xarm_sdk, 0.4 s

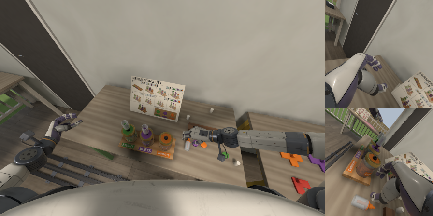R 372 -161 140, 12 29 -95, 35 88 31, 50, tips 15 14 124, 24 79 126, 6 79 125, -10 40 66, -21 39 60. L 437 460 275, 75 -57 -34, -60 -80 0, 45, tips 15 -17 125, 23 -77 125, 6 -76 125, -10 -40 66, -22 -39 60. Base. Head 0 52. Camera 125 -1 769, 62 0 -79, 0 -100 0
right.set_servo_cartesian([371.8, -161.2, 139.7, 161.8, 0.3, 158.3])
right.set_gripper_position(444)
right.move_thumb(15.3, 14.0, 124.5)
right.move_index(24.1, 79.1, 125.7)
right.move_middle(6.4, 79.3, 125.3)
right.move_ring(-9.7, 40.3, 65.9)
right.move_little(-21.0, 39.1, 59.8)
left.set_servo_cartesian([437.1, 459.8, 275.2, -179.6, -69.9, -37.5])
left.set_gripper_position(395)
left.move_thumb(15.2, -17.0, 124.7)
left.move_index(23.5, -76.9, 125.4)
left.move_middle(6.4, -76.5, 125.0)
left.move_ring(-9.8, -40.2, 66.1)
left.move_little(-21.6, -39.0, 59.7)
base.move(0.0, 0.0, 0.0)
head.move(-0.1, 52.0)

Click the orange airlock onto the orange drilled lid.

right.set_servo_cartesian([368.9, -175.6, 75.7, 160.9, 3.7, 160.2])
right.set_gripper_position(443)
right.move_thumb(15.4, 13.5, 124.5)
right.move_index(24.1, 78.9, 125.7)
right.move_middle(6.4, 80.2, 125.2)
right.move_ring(-9.8, 40.3, 65.9)
right.move_little(-21.1, 39.2, 59.4)
left.set_servo_cartesian([437.4, 459.9, 275.0, -179.7, -69.9, -37.4])
left.move_thumb(15.3, -16.9, 124.7)
left.move_index(23.5, -77.0, 125.4)
left.move_middle(6.4, -76.6, 125.1)
left.move_ring(-9.9, -40.0, 66.8)
left.move_little(-21.4, -39.1, 59.7)
base.move(0.0, 0.1, 0.0)
